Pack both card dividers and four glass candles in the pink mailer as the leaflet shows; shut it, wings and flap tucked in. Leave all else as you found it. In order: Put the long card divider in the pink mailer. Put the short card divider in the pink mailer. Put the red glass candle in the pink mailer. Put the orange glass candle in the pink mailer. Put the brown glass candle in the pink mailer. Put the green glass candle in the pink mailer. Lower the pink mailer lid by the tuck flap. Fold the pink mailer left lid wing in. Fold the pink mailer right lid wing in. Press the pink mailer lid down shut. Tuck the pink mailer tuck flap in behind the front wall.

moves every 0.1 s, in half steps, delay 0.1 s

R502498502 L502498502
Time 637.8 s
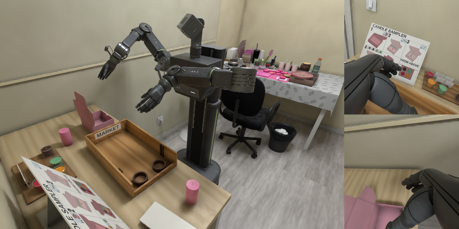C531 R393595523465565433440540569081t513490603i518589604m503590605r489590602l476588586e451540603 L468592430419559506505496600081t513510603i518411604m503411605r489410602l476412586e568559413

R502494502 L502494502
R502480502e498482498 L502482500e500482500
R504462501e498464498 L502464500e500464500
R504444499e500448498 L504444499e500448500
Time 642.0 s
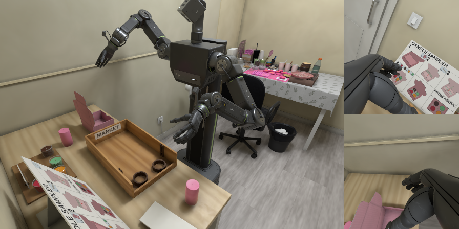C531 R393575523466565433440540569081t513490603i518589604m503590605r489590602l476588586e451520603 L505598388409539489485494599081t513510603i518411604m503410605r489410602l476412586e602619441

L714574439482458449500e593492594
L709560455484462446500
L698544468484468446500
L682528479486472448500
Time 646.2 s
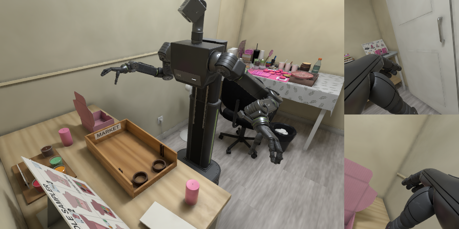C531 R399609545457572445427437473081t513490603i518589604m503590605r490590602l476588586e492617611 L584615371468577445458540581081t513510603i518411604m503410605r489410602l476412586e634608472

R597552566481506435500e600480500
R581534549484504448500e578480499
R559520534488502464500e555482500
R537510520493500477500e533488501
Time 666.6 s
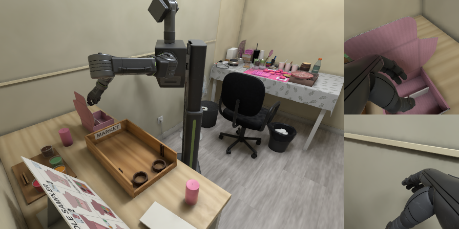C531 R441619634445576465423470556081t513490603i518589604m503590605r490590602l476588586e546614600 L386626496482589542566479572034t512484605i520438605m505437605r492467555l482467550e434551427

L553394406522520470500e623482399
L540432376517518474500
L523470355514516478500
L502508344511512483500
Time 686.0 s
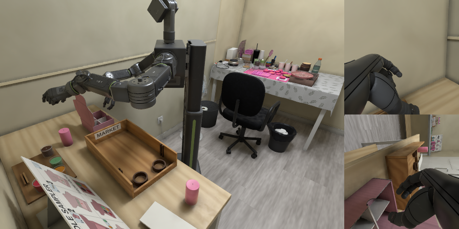C531 R401640509461576447582502442034t513516604i520562605m506563605r492535553l482534547e436610606 L368596431444578529572528564040t513497605i512424605m505463562r492466555l482467550e476566398

R603510575l500500501 L492598373495458460500e463504510
R571510550r500499501l500500501 L496600372496460462500
Rr500499501l501499502 L500602373496460462500
L502602374496460464500
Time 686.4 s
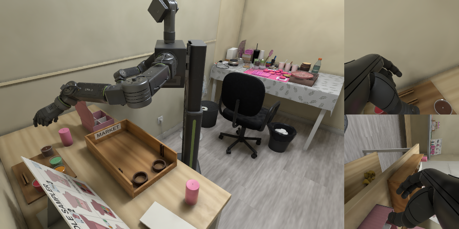C531 R418640521462576447582501443034t513516604i520562605m506563605r492535555l481534548e447610621 L366613411458589517561514578041t513497605i512424605m505463563r492466555l482467550e471567399

L507604375496460466500
L511604377497460468500
L514604380497462470500
L515594394498466474500
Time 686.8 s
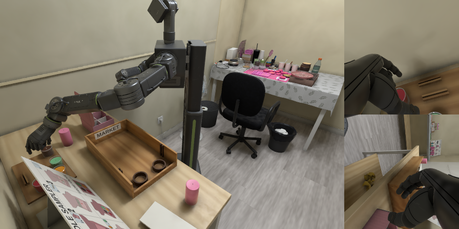C531 R420641522463576447582501443034t513516604i520562605m506563605r492534555l482533550e448610623 L367630390474596509545504589041t513497605i512424605m505463563r492466555l482467550e463571403

L513578413497472478500
L510550444497482486500
hold
L506508488
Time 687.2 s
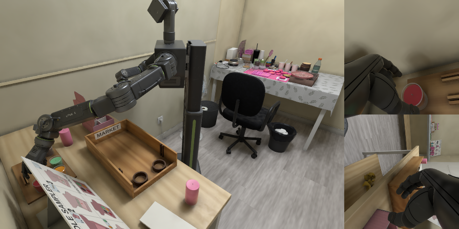C531 R420641522463576447582501443034t513516604i520562605m506563605r492534555l482533550e448610623 L369644375485599505531499595041t513497605i512424605m505463563r492466555l482467550e454576408

hold
hold
hold
hold
hold
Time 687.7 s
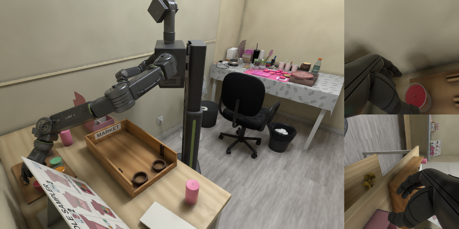C531 R420641522463576447582501443034t513516604i520562605m506563605r492534555l482533550e448610623 L369645373486599504529500596041t513497605i512424605m505463563r492466555l482467550e453577409

hold
L502496502
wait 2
L500522502
L500548502500498500500
L502558502
L502554502
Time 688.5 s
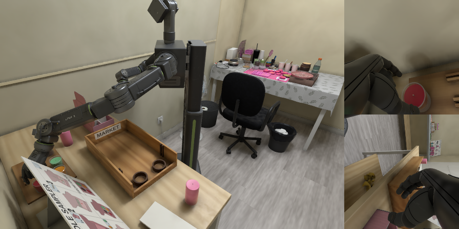C531 R420641522463576447582501443034t513516604i520562605m506563605r492534555l482533550e448610623 L369648373486599504529500596041t513497605i512424605m505463563r492466555l482467550e452579410

L502534502e482516518
hold
hold
hold
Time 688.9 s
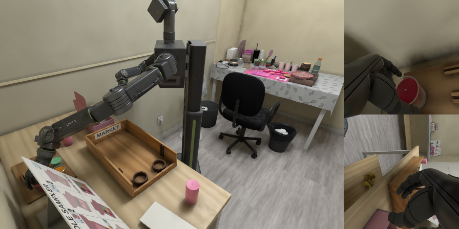C531 R420641522463576447582501443034t513516604i520562605m506563605r492534555l482533550e448610623 L369655373486599504528500596041t513497605i512424605m505463563r492466555l482467550e449582413

hold
R477484534500524500500 L502500502t500499500i500503500
R450470569500548500500 Lt500497500i500505500
R431458595500568500500 L503500503t500497500i500505500
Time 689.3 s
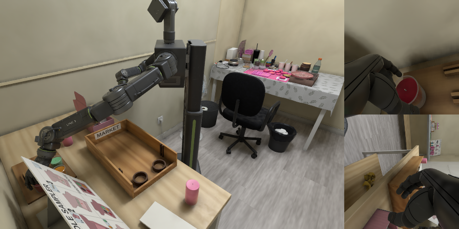C531 R419640523462576448581501441034t513516604i520562605m506563605r492534555l482533550e448609624 L369655373486599504528500596041t513497605i512425605m505463563r492466555l482467550e449582413

R428456598500570500500 L503498503t500497500i500505500
R447468573498554500500 L503500503t500497500i500505500
L502502502t500497500i500505500
R489492517 Lt500497500i500499500
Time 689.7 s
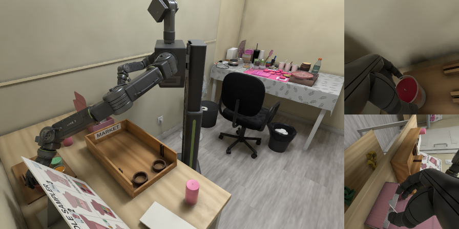C531 R408634538446577465555500417034t513516604i520562605m506563605r492534555l482533550e455602634 L369655373486599504528500596034t513494605i512431605m505463563r492466555l482467550e449582413

Lt500499500i500503500
L502484502t500493500i501509500m500500498r500500499l500500499
L502464502t501487499i502515498m500500497r500500497l500500498
L506436507502504498500t501485499i502515498l501500498
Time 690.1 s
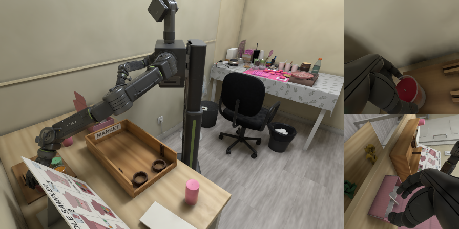C531 R406633540444576467550500414034t513516604i520562605m506563605r492534555l482533550e456601636 L369656373486599504528500596032t513493605i512432605m505463562r492466555l482467550e449582413

L512414516503510497500t501483498i501515497m500500497r500500498l501500498
L523392538509522494500r500500498l501499498
L532378560514534491500m500500497r500500498
L543374581518544488500r500500498l500500498
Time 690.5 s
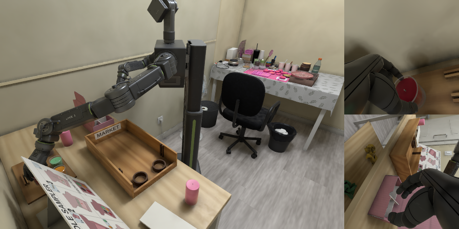C531 R406633540444576467551500414034t513516604i520562605m506563605r492534555l482533550e456601636 L370644375488599506532498595031t513492605i513434605m505463558r492466552l483467547e455576408

L548376594520548489500m500500497r500500498l500500498
L555386607520548489500
L557394616519548492500m500500498r500499498l500500498
L561408624517546494500
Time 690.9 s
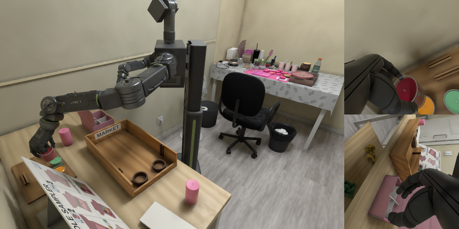C531 R406633540444576467551500414034t513516604i520562605m506563605r492534555l482533550e456601636 L376627387495599516551489585031t513491605i512433605m505463555r492466550l482467545e467568401

L562420631516546496500m500499498l500499499
L562434638514544499500
L563448644512542499500r499499499
L562464648513542501500
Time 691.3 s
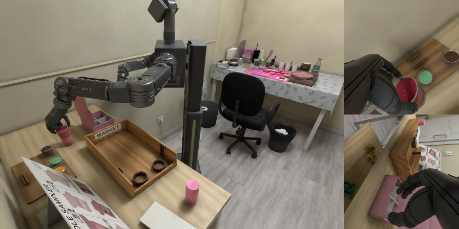C531 R406633540444576467551500414034t513516604i520562605m506563605r492534555l482533550e456601636 L385613407503597524570481569031t513491605i512433605m505463553r492466548l482466543e477565398

L561476652511540502500
Re500500502 L558492655509540504500e504492499
L554504658506538507500
L550520659504538507500
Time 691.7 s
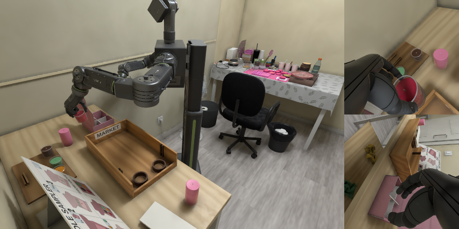C531 R406633540444576467551500414034t513516604i520562605m506563605r492534555l482533550e456601636 L396608433508596528585479549031t513491605i512433605m505462553r491465548l482466543e480564397

L544532658502536510500
L537546656500536510500
L528558653498534511500
L515572648497534513500
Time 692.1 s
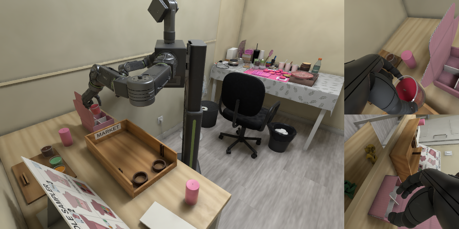C531 R406633540444576467551500414034t513516604i520562605m506563605r492534555l482533550e456601636 L403612458508596526594484531031t513491605i512433605m505462553r491465548l482466543e474565398

L501582641495532513500e385538553
L484596631491532516500e382548566
L471602617489530517500
L462598595487526515500
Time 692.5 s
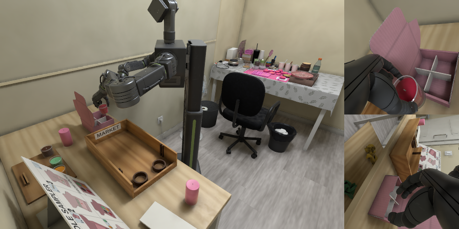C531 R406633540444576467550500414034t513516604i520562605m506563605r492534555l482533550e456601636 L403625480506598521599491514031t513491605i512433605m505462553r491465548l482466543e457571406

L461582570489522513500
L473554543492514510500
L486528522
L495512507
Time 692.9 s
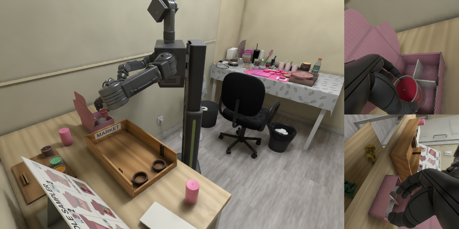C531 R406633540444576467551500414034t513516604i520562605m506563605r492534555l482533550e456601636 L397639492501599514600498501031t513491605i512433605m505462553r491465548l482466543e445579416

hold
hold
hold
hold
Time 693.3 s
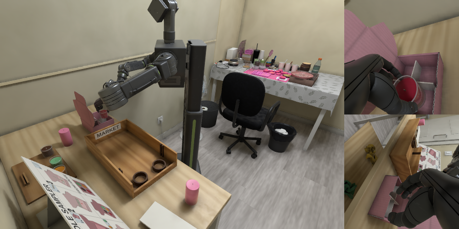C531 R406633540444576467551500414034t513516604i520562605m506563605r492534555l482533550e456601636 L396641493500599514600500500031t513491605i512433605m505462553r491465548l482466543e444580417

hold
R502498498
L502498498
R502500498
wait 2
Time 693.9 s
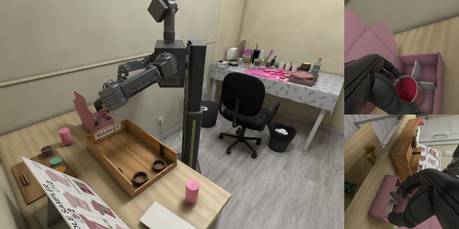C531 R406633540444576467551500414034t513516604i520562605m506563605r492534555l482533550e456601636 L396641493500599514600500500031t513491605i512433605m505462553r491465548l482466543e444580417

hold
L504516501
R502498500 L504534501500502500500
L504554501
L504562501e498528511
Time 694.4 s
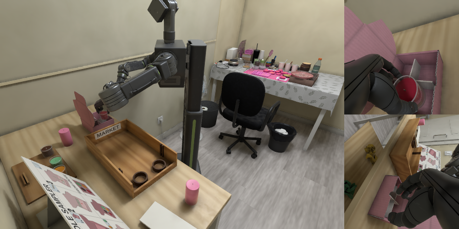C531 R406633540444576467551500414034t513516604i520562605m506563605r492534555l482533550e456601635 L396644493500599514600500500031t513491605i512433605m505462553r491465548l482466543e444581417

L502562502e497528513
L502556502e497526513
L502548500e500522508
L502536500
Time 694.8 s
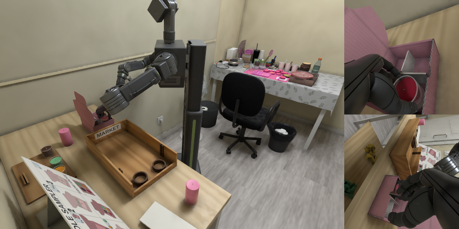C531 R406633540444576467551500414034t513516604i520562605m506563605r492534555l482533550e456602635 L396653494500599514600500499031t513491605i512433605m505462553r491465548l482466543e444586419

L502522500
hold
L502502500
hold
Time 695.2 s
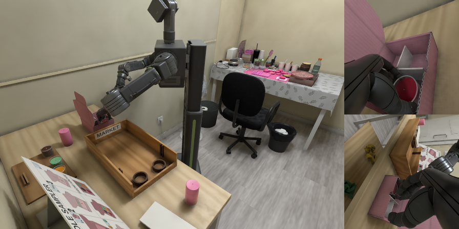C531 R406633540444576467551500414034t513516604i520562605m506563605r492534555l482533550e456602635 L396658493500599514600500499031t513491605i512433605m505462553r491465548l482466543e444588420

hold
Lt500492499i501508499
L502496500t499500500i500501500
Lt500501500i500499500
L502492500t500501500i500498500
L502476500t501501500i500498500
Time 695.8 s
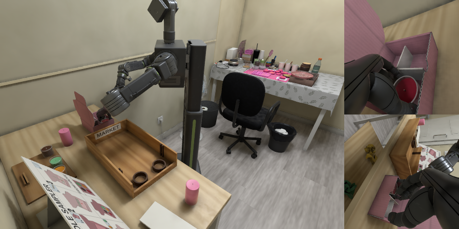C531 R406633540444576467551500414034t513516604i520562605m506563605r492534555l482533550e456602635 L396658493500599514600500499034t512494605i512432605m505462553r491465548l482466543e444588420

L504454499
L510428492503498497500t500501500
L520406481506494492500t500499500i500498500m500501503r500500501l500500501e517444465
L536388461511488487500m500501506r500501503l500501503
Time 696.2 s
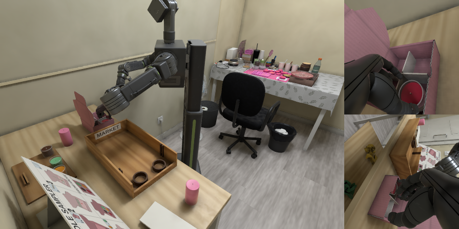C531 R406633540444576467551500414034t513516604i520562605m506563605r492534555l482533550e456602635 L397650493501599515600499500036t513494605i512430605m505462553r491465548l482466543e444585418

L549376444516482482500i500499500m500501506l500501502
L550374423518480480500m500500505r500501505l501501504
L546380405518478478500m500500504
L530396387516480480500r500500504l500500503
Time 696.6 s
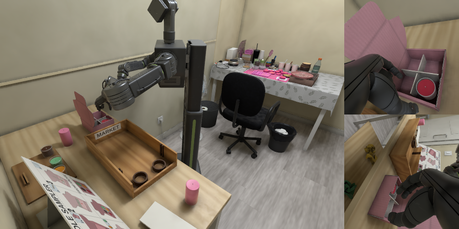C531 R406633540444576467551500414034t513516604i520562605m506563605r492534555l482533550e456602635 L404631484508597523599490509035t513493605i512429605m505464560r491466552l482467547e453574409

L512414372514480482500r500500502
L491442359511482487500l500500501
L474470350510482490500
L459498347509482494500l501500501
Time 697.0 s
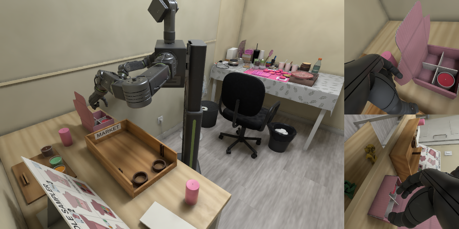C531 R406633540444576467551500414034t513516604i520562605m506563605r492534555l482533550e456602635 L405618463513594532596480519035t513493605i512429605m505464562r491466555l482467549e472567399

L453520347505482497500
L450536349502484500500
L448546352498484502500
L449554356497486507500
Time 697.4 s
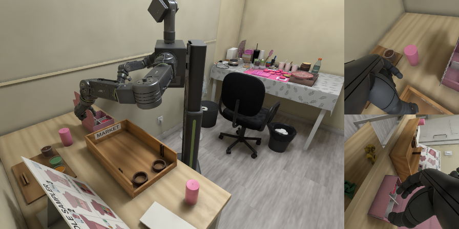C531 R406633540444576467551500414034t513516604i520562605m506563605r492534555l482533550e456602635 L397621439512592537594477527035t513493605i512429605m505464562r491466555l482467550e481566397

L451558357494486512500
L454564359493486514500
L456568360491488516500e476510503
L458570360490490521500
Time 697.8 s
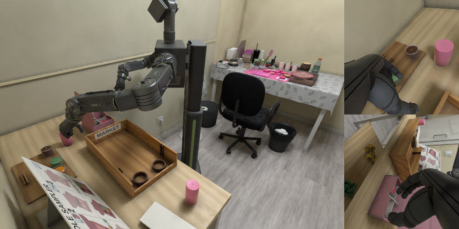C531 R406633540444576467551500414034t513516604i520562605m506563605r492534555l482533550e456602635 L388631417505593536592482534035t513493605i512429605m505464562r491466555l482467550e481568397

L461568363489490523500
L468562376487492523500
L477552397486492522500
L487534431
